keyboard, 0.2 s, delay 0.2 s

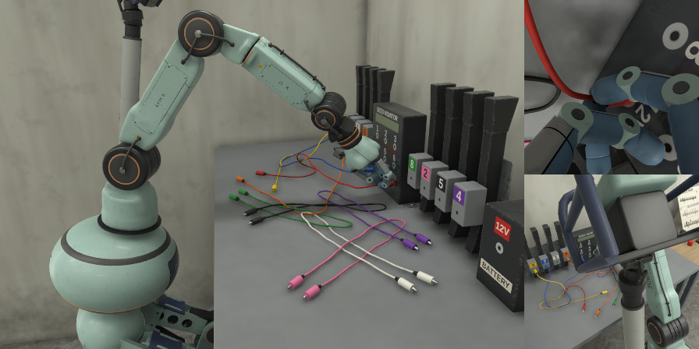R 297 403 1004, 59 81 6, 81 -59 7, 20, tips 0 29 103, 7 -10 131, -9 -10 131. Base. Camera 447, -2 33 94, 100 6 0

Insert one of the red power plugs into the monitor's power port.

> a1 x5
